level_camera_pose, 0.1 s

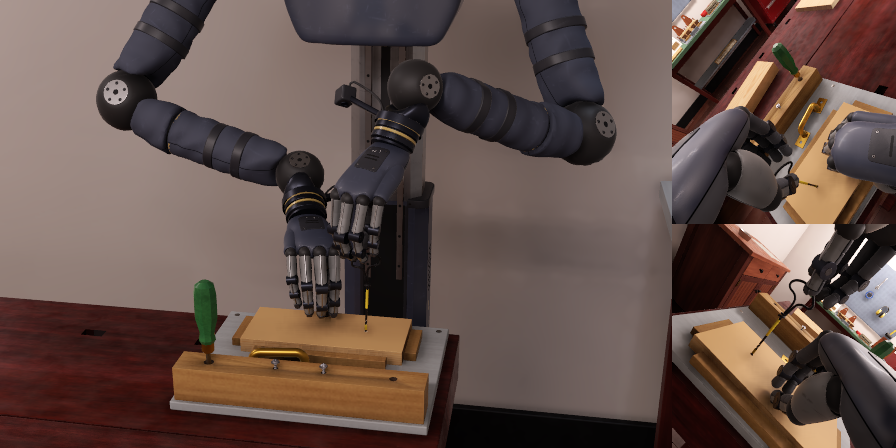R -17 614 1286, 6 92 -38, 14 -39 -91, 1, tips 15 39 124, 21 55 125, 4 55 125, -12 56 122, -27 58 110. L 21 506 1251, -2 100 3, 61 -1 79, 21, tips 13 -31 123, 19 -67 125, 3 -67 125, -13 -68 123, -29 -67 109. Base. Camera 652, 0 36 93, 100 1 0
R496654572506592462514461409001t500500500i500500500m500500500r500500500l500500500 L505626563498600503561499579021t500500500i500500500m500500500r500500500l500500500 B500500500

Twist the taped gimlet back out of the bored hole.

R495656572506593463514462408019t499483503m500499500l500501500 L506623563498600504583499556029t501505501i501498500m501498500r501499499l501496500
